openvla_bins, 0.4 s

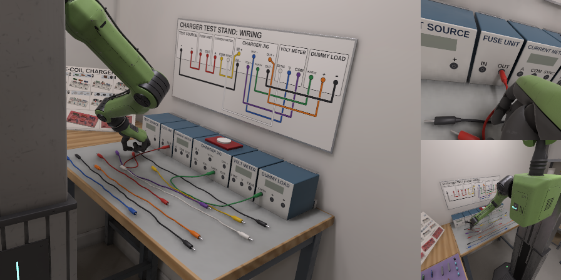R -289 45 1419, -16 81 56, 96 -1 29, 10, tips 17 29 106, 18 65 108, 7 43 74, -10 40 66. Base. Camera 536, 11 -95 -31

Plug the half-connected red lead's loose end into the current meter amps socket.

122 143 142 120 126 129 28 128 128 128 128 128 128 128 128 128 128 128 128 128 128 128
